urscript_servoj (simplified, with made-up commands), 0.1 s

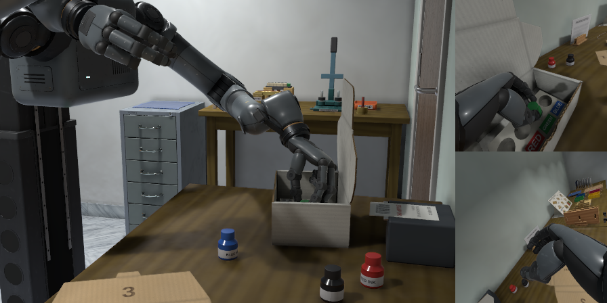R joints -29 66 49 143 -133 65 -64, 473 -335 1162, 80 38 -46, 43 -90 1, 40, tips 16 18 124, 26 75 124, 6 75 124, -13 40 67. L joints 39 35 -56 98 31 -46 62, 607 -24 858, -3 -41 -91, -97 22 -7, 16, tips 17 -29 123, 25 -63 125, 6 -62 124, -14 -43 56. Torso joints 656. Base. Camera 870 -1020 1192, -39 89 -22, 92 40 -1
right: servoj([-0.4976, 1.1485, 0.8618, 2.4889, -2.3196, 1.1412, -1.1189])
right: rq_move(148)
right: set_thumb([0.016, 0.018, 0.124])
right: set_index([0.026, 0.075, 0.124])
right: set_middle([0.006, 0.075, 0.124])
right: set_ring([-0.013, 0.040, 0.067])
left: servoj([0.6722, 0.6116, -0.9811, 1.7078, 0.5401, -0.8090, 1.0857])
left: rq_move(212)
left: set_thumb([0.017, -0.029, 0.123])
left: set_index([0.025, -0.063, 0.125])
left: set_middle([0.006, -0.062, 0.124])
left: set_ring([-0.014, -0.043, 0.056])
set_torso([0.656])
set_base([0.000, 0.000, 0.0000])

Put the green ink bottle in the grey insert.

left: servoj([0.6712, 0.6105, -0.9817, 1.7053, 0.5395, -0.8072, 1.0852])
left: rq_move(209)
left: set_thumb([0.017, -0.028, 0.123])
left: set_index([0.025, -0.064, 0.125])
left: set_middle([0.006, -0.063, 0.124])
left: set_ring([-0.013, -0.043, 0.057])
set_base([0.000, 0.000, 0.0001])
